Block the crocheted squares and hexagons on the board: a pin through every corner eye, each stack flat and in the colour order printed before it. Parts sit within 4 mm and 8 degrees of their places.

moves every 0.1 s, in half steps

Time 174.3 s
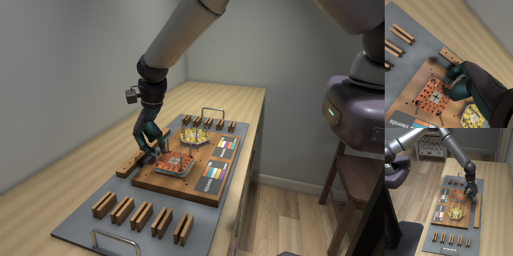C525 R474586393547587484418550529014t515532624i524561625m506561625r490541564l478540558e523473347

R494432503508500525500
R504414499511500533500r500499501l500499501e554416481
R510410498511500533500e560412482
R510436498508500523500e545440489
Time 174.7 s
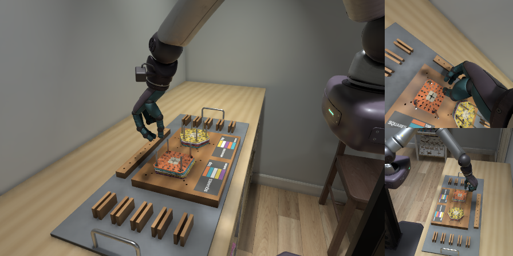C525 R474573393532594489411534531014t515532624i524561625m506561625r490540566l478539559e531460344

R506468501
hold
hold
hold
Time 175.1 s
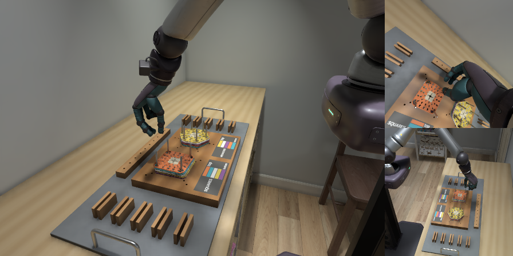C525 R474570393528596491410529531014t515532624i524561625m506561625r490540566l478539559e534456344

R508484499501500504500t500494500i500506500m500506500
R514466498501500506500t500482500i500518500m500518500
R521442495504500510500t500481500i500519500m500519500
R527426494504500514500
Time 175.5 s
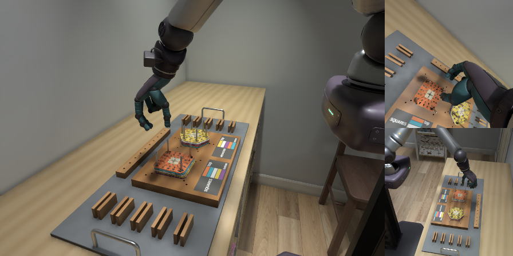C525 R476563392524597492409525532049t515515625i524579625m506579625r490540566l478539559e538451344

R527416492505500515500e569440487
R527416494505500515500
R523430494504500512500
R520448497503500508500
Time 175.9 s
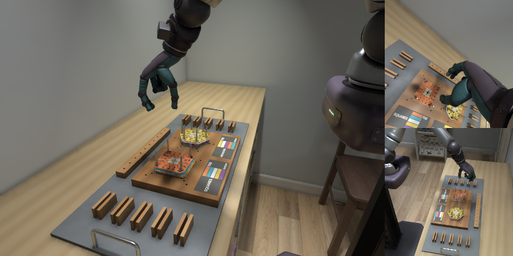C525 R480550391515599495407516532055t515512624i524582625m506582625r490540566l478539559e550441342

R512470498
hold
hold
hold
